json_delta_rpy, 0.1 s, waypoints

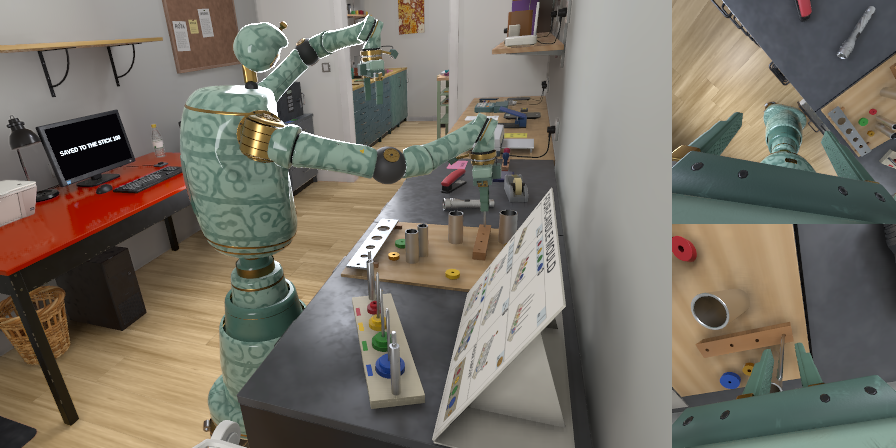R 652 -300 99, 6 -6 -100, 57 82 -1, 31. L 474 111 368, 0 0 -100, 0 -100 0, 110. Base. Camera -3 -1360 569, 19 90 -38, 97 -24 -8

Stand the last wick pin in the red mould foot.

{"right": {"position": {"x": -0.8, "y": 0.3, "z": 0.3}, "rotation": {"roll": 0.1, "pitch": -0.1, "yaw": -0.4}, "grip": 0.00}, "left": {"position": {"x": -0.2, "y": -0.1, "z": 0.1}}, "base": {"forward": -0.1, "left": 0.3, "turn_left": 0.0}}
